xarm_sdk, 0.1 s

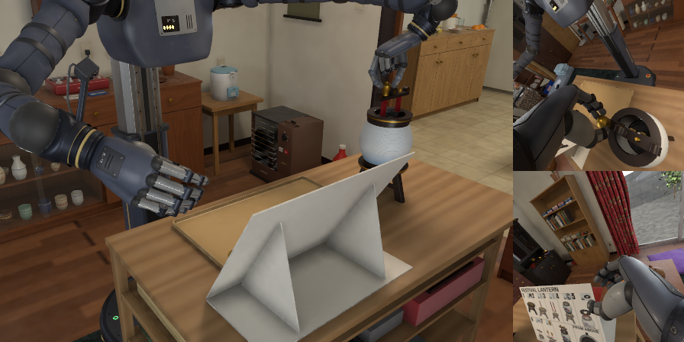R 655 -381 325, 18 86 -48, 98 -20 1, 34, tips 15 23 125, 21 71 125, 4 71 125, -12 72 122, -28 74 109. L 560 339 330, 0 0 -100, 73 69 0, 21, tips 15 -26 124, 24 -62 126, 6 -63 125, -10 -43 56, -22 -42 51. Base. Camera 1157 -756 618, -64 65 -41, 71 70 1
right.set_servo_cartesian([655.2, -381.1, 325.4, 178.9, -61.1, 79.4])
right.set_gripper_position(298)
right.move_thumb(14.6, 22.7, 124.5)
right.move_index(21.0, 71.3, 125.1)
right.move_middle(4.0, 71.4, 124.8)
right.move_ring(-12.4, 71.9, 121.7)
right.move_little(-27.5, 74.2, 108.8)
left.set_servo_cartesian([560.1, 339.4, 329.8, -180.0, -0.1, 133.3])
left.set_gripper_position(185)
left.move_thumb(15.0, -26.5, 124.3)
left.move_index(24.1, -61.6, 126.0)
left.move_middle(6.2, -63.1, 125.4)
left.move_ring(-10.4, -43.1, 55.8)
left.move_little(-21.9, -41.7, 51.0)
base.move(0.0, 0.0, 0.0)

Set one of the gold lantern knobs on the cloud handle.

right.set_servo_cartesian([654.7, -380.8, 325.8, 178.9, -61.1, 79.4])
right.set_gripper_position(302)
right.move_thumb(14.7, 22.3, 124.6)
right.move_index(20.9, 71.4, 125.1)
right.move_middle(4.0, 70.8, 124.9)
right.move_ring(-12.4, 71.7, 121.7)
right.move_little(-27.5, 74.1, 108.8)
left.set_servo_cartesian([559.0, 339.1, 330.7, -180.0, -0.2, 160.1])
left.set_gripper_position(311)
left.move_thumb(15.0, -20.9, 124.3)
left.move_index(23.6, -71.7, 126.1)
left.move_middle(6.2, -70.7, 125.5)
left.move_ring(-10.4, -41.6, 58.8)
left.move_little(-21.9, -40.7, 53.4)
base.move(0.0, -0.1, 0.0)
